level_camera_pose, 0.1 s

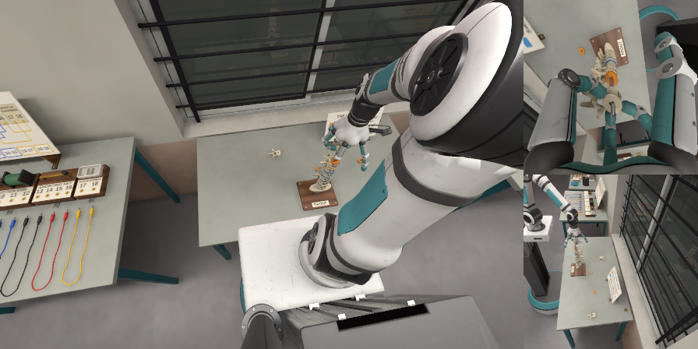R 267 615 429, -3 100 -1, -89 -3 -45, 29, tips 0 -23 132, 92 -30 144, 14 19 132, -13 17 132, -92 -30 144. Base. Camera 981, 0 88 48, 100 0 0
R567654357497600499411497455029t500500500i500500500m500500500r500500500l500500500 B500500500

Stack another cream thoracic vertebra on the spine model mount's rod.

R567657357488599495411487455014t500503498m497497498r503498498
